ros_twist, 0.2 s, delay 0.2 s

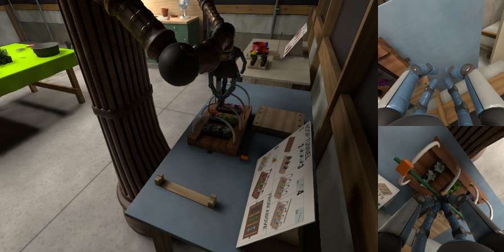R 440 60 1034, 0 0 -100, 0 100 0, 4, tips 0 -12 178, 12 0 178, 0 12 178, -12 0 178. L 432 458 999, 35 21 -91, -38 92 6, 26, tips 0 23 179, 23 0 179, 0 -23 179, -23 0 179. Base. Camera 679 -824 1510, -35 73 -58, 91 40 -4

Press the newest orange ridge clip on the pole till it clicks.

right_twist: {linear: {x: 0.025, y: -0.025, z: 0.069}, angular: {x: 0.03, y: -0.03, z: 0.02}}
right_gripper: {position: 0.035}
right_thumb: {thumb_x: 0.000, thumb_y: -0.065, thumb_z: 0.003}
right_index: {index_x: 0.065, index_y: 0.000, index_z: 0.004}
right_middle: {middle_x: 0.000, middle_y: 0.064, middle_z: 0.003}
right_ring: {ring_x: -0.061, ring_y: 0.000, ring_z: 0.004}
left_twist: {linear: {x: 0.000, y: 0.000, z: 0.000}, angular: {x: 0.00, y: 0.00, z: 0.00}}
left_gripper: {position: 0.026}
left_thumb: {thumb_x: 0.000, thumb_y: 0.000, thumb_z: 0.000}
left_index: {index_x: 0.000, index_y: 0.000, index_z: 0.000}
left_middle: {middle_x: 0.000, middle_y: 0.000, middle_z: 0.000}
left_ring: {ring_x: 0.000, ring_y: 0.000, ring_z: 0.000}
cmd_vel: {linear: {x: 0.000, y: 0.000}, angular: {z: 0.00}}
